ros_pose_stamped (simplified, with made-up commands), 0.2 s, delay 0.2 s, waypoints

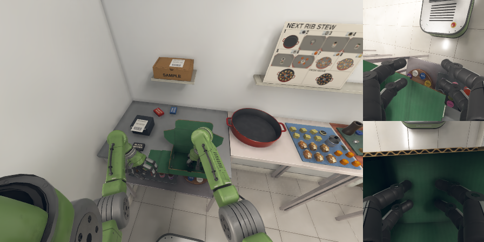R 490 -6 18, 1 0 -100, -2 100 0, 35, tips 18 -26 147, 18 26 146, -18 26 146, -18 -26 147. L 396 242 14, -17 -51 -84, -14 86 -50, 54, tips 18 35 147, 18 -35 147, -18 -35 147, -18 35 147. Base. Camera 107 15 752, 68 12 -72, 18 -98 0
right_pose: {position: {x: 0.4897, y: -0.0059, z: 0.0175}, orientation: {x: -0.009, y: 1.000, z: 0.001, w: 0.004}}
right_gripper: {position: 0.0354}
right_thumb: {thumb_x: 0.0184, thumb_y: -0.0256, thumb_z: 0.1466}
right_index: {index_x: 0.0184, index_y: 0.0258, index_z: 0.1464}
right_middle: {middle_x: -0.0184, middle_y: 0.0260, middle_z: 0.1465}
right_ring: {ring_x: -0.0184, ring_y: -0.0257, ring_z: 0.1465}
left_pose: {position: {x: 0.3959, y: 0.2418, z: 0.0140}, orientation: {x: 0.043, y: -0.958, z: 0.263, w: 0.103}}
left_gripper: {position: 0.0537}
left_thumb: {thumb_x: 0.0184, thumb_y: 0.0350, thumb_z: 0.1467}
left_index: {index_x: 0.0184, index_y: -0.0347, index_z: 0.1469}
left_middle: {middle_x: -0.0184, middle_y: -0.0350, middle_z: 0.1468}
left_ring: {ring_x: -0.0184, ring_y: 0.0348, ring_z: 0.1466}
base: {forward: 0.0000, left: 0.0000, turn_left: 0.000}

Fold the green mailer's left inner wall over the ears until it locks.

right_pose: {position: {x: 0.4861, y: -0.0069, z: 0.0021}, orientation: {x: -0.008, y: 1.000, z: 0.001, w: -0.001}}
right_gripper: {position: 0.0476}
right_thumb: {thumb_x: 0.0184, thumb_y: -0.0289, thumb_z: 0.1476}
right_index: {index_x: 0.0184, index_y: 0.0342, index_z: 0.1486}
right_middle: {middle_x: -0.0184, middle_y: 0.0291, middle_z: 0.1474}
right_ring: {ring_x: -0.0184, ring_y: -0.0266, ring_z: 0.1475}
left_pose: {position: {x: 0.4235, y: 0.2387, z: 0.0376}, orientation: {x: 0.030, y: -0.963, z: 0.264, w: 0.046}}
left_gripper: {position: 0.0545}
left_thumb: {thumb_x: 0.0184, thumb_y: 0.0359, thumb_z: 0.1467}
left_index: {index_x: 0.0184, index_y: -0.0350, index_z: 0.1470}
left_middle: {middle_x: -0.0184, middle_y: -0.0347, middle_z: 0.1467}
left_ring: {ring_x: -0.0184, ring_y: 0.0347, ring_z: 0.1467}
base: {forward: 0.0001, left: 0.0003, turn_left: 0.000}
